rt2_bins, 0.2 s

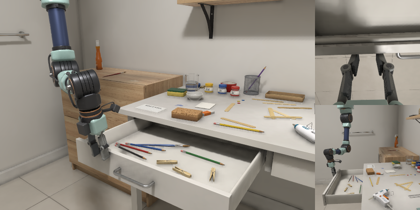R 336 -120 69, 0 16 -99, 100 0 0, 34. Base. Camera 909 -587 435, -57 77 -28, 81 59 -1

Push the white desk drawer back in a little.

0 128 130 128 128 128 128 164 128 128 128
